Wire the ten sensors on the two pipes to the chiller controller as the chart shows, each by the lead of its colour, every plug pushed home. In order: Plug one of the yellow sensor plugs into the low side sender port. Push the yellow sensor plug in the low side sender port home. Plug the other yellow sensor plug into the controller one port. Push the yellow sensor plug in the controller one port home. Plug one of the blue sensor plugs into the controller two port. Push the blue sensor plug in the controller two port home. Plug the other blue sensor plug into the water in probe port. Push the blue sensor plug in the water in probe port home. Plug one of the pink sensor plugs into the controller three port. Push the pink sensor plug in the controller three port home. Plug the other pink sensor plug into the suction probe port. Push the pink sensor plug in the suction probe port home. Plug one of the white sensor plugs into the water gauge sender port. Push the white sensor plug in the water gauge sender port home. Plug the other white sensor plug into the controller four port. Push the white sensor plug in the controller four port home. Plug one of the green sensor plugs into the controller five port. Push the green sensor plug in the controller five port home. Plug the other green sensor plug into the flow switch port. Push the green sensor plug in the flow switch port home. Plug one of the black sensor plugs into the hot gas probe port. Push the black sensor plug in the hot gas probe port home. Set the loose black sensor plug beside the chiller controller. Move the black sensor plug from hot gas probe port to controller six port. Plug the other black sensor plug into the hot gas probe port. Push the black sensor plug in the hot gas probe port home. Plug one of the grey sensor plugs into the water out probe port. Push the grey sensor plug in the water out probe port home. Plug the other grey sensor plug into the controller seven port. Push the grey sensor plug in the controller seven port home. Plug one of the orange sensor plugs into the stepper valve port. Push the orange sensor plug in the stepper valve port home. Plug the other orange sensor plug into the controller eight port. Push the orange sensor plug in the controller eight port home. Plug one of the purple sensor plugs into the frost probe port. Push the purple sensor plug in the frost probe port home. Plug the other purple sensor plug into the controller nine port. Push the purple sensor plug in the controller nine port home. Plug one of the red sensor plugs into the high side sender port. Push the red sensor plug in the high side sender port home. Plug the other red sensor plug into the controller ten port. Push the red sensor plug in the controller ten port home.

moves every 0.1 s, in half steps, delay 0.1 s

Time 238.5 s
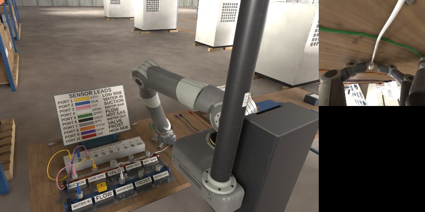C527 R524725550525582551419489557024t500476658i530625657m500523660r470624657e488580472

Rt500504500
Rt500503500m500495500
Rt500503500m500495500
hold
Rt500503500m500495500
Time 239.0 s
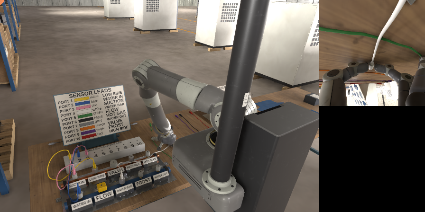C527 R524725550525582552419489557012t500480658i530625657m500516660r470624657e488580472

Rt500503500m500495500
Rt500504500m500495500
Rt500499500m500499500
Rt500506497i500496503m500489494r500498502
Rt500512493i500493506m500480487r500495504
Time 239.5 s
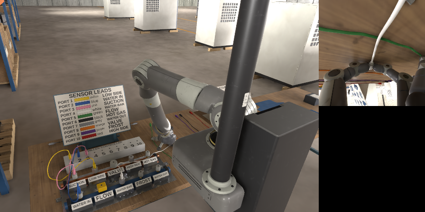C527 R524725550524582552419488557007t500482658i530625657m500512661r470624657e488580473

Rt500517490i500493506m500474482r500492506
Ri500492506r500492506
Ri500492506m500474482r500492506
Rt500518489i500492506r500492505
Ri500492506r500492505
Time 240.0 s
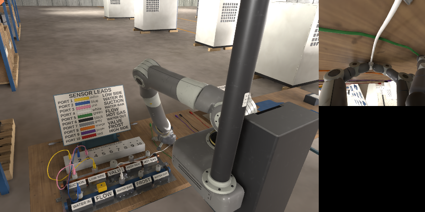C527 R523725550524582552419488557006t500482658i530621660m500511660r470614665e489580473

R502502500m500473482r500492505
R502498500
R504492497t500518489i500492506m500473481r500494504
R504486497i500492506m500472480r500494504
R502480500t500519488i500492505r500494504
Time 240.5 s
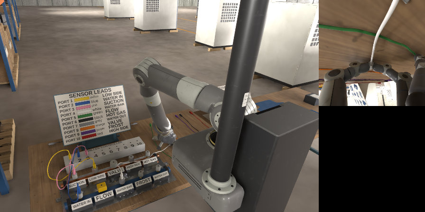C527 R523723550524582552419488557006t500483659i530615665m500512661r470604671e489579473

R500474500t500516490i500492505m500476484r500493504
R498470500t500512493i500492505m500481489r500491504
R500472500t500510495i500492505m500485492r500492504
R502480500i500492505r500495502
R500490502i500491504m500485491r500499500
